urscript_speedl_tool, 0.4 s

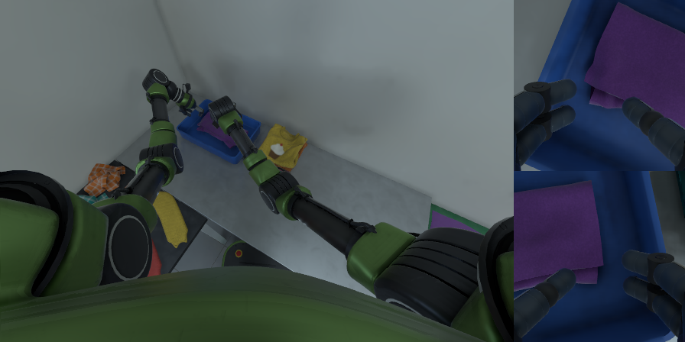R -119 659 562, 25 95 20, 77 -7 -63, 36, tips 0 -27 145, 12 26 146, -12 26 147. L -315 660 678, 1 94 33, 98 5 -19, 36, tips 0 27 146, 12 -26 146, -12 -26 146. Base. Head 5 62. Camera 784, 0 88 47, 100 0 0

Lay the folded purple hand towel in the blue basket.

speedl(in_tool([0.000, 0.000, -0.008, 0.01, 0.01, 0.00]), a=5) # right
rq_move(181) # right
set_thumb([0.000, 0.000, 0.000]) # right
set_index([0.000, 0.000, 0.000]) # right
set_middle([0.000, 0.000, 0.000]) # right
speedl(in_tool([0.000, -0.003, -0.009, -0.02, 0.01, -0.01]), a=5) # left
rq_move(183) # left
set_thumb([0.000, 0.000, 0.000]) # left
set_index([0.000, 0.000, 0.000]) # left
set_middle([0.000, 0.000, 0.000]) # left
set_base([0.000, 0.000, 0.000])
set_head([0.00, 0.00])
